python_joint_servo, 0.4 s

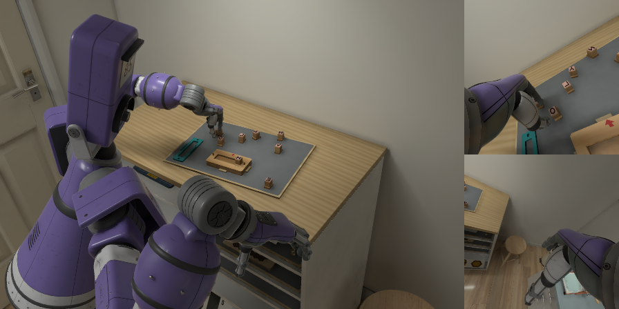R joints -49 76 128 114 102 -103 13, 291 -451 329, 0 0 -100, 100 0 0, 96, tips 15 -12 123, 21 106 124, 4 106 125, -13 107 122. L joints 112 70 -92 116 49 -84 90, 504 346 66, 0 0 -100, -77 -64 0, 16, tips 15 -25 124, 15 -69 126, 6 -44 74, -10 -40 66. Torso joints 432. Base. Camera 52 -919 961, 30 74 -60, 90 -42 -7
right.servo_j([-0.857, 1.326, 2.241, 1.986, 1.779, -1.803, 0.225])
right.gripper.move(0.096)
right.move_thumb(0.015, -0.012, 0.123)
right.move_index(0.021, 0.106, 0.124)
right.move_middle(0.004, 0.106, 0.125)
right.move_ring(-0.013, 0.107, 0.122)
left.servo_j([1.953, 1.229, -1.603, 2.033, 0.859, -1.474, 1.563])
left.gripper.move(0.016)
left.move_thumb(0.015, -0.025, 0.124)
left.move_index(0.015, -0.069, 0.126)
left.move_middle(0.006, -0.044, 0.074)
left.move_ring(-0.010, -0.040, 0.066)
torso.move(0.432)
base.move(0.000, 0.000, 0.000)

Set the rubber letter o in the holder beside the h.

right.servo_j([-0.854, 1.332, 2.251, 1.980, 1.779, -1.813, 0.227])
left.servo_j([1.946, 1.182, -1.673, 2.002, 0.816, -1.431, 1.625])
left.gripper.move(0.017)
torso.move(0.429)
